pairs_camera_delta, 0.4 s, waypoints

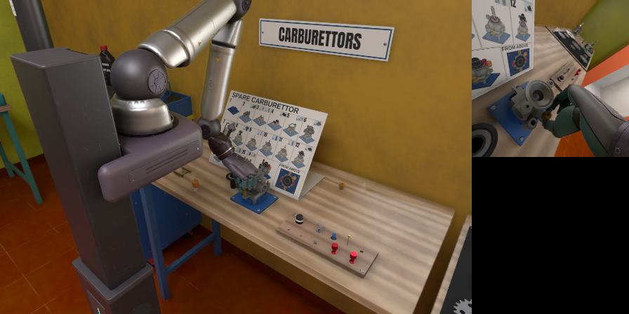R 31 107 1029, 2 87 48, 90 19 -39, 5, tips 14 32 124, 17 58 126, 7 45 70, -10 42 62, -21 41 55. Base. Camera 657, -2 -87 -48

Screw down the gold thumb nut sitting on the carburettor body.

position x=+0 y=-1 z=+1 rotation rx=+0.4 ry=+0.4 rz=+0.2 grip=+8 thumb thumb_x=+2 thumb_y=-5 thumb_z=+0 index index_x=+0 index_y=+5 index_z=+0 middle middle_x=+0 middle_y=+0 middle_z=-1 ring ring_x=+0 ring_y=+0 ring_z=-1 little little_x=+0 little_y=+0 little_z=+0 | base forward=+0 left=+0 turn_left=+0.0
